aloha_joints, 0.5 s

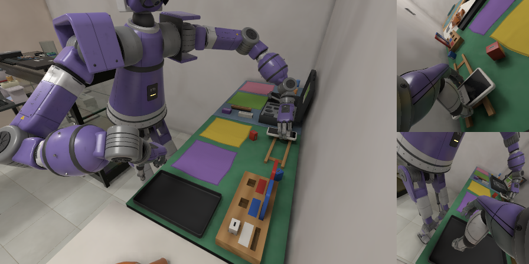R joints 25 54 -18 124 92 -92 -58, 260 -192 917, -17 -4 -99, -25 97 1, 64, tips 15 8 124, 24 86 126, 6 87 125, -10 41 66. L joints 102 67 -124 71 -22 39 59, 475 409 845, 26 8 -96, -27 96 0, 58, tips 15 -9 125, 23 -82 125, 6 -82 125, -10 -40 61. Torso joints 482. Base. Camera 678 -409 1351, -57 61 -55, 74 67 -2
[1.773, 1.178, -2.162, 1.245, -0.390, 0.676, 1.033, 0.60, 0.015, -0.009, 0.125, 0.023, -0.082, 0.125, 0.006, -0.082, 0.125, -0.010, -0.040, 0.061, 0.444, 0.950, -0.322, 2.165, 1.610, -1.602, -1.017, 0.66, 0.015, 0.008, 0.124, 0.024, 0.086, 0.126, 0.006, 0.087, 0.125, -0.010, 0.041, 0.066, 0.482, 0.000, 0.000, 0.000]

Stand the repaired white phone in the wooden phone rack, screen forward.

[1.915, 1.078, -2.288, 1.570, -0.724, 0.282, 1.620, 0.45, 0.017, -0.046, 0.116, 0.022, -0.062, 0.122, 0.006, -0.062, 0.121, -0.010, -0.042, 0.056, 0.447, 0.952, -0.319, 2.170, 1.613, -1.604, -1.013, 0.67, 0.015, 0.008, 0.124, 0.024, 0.086, 0.126, 0.006, 0.087, 0.125, -0.010, 0.041, 0.066, 0.481, 0.000, 0.000, 0.000]
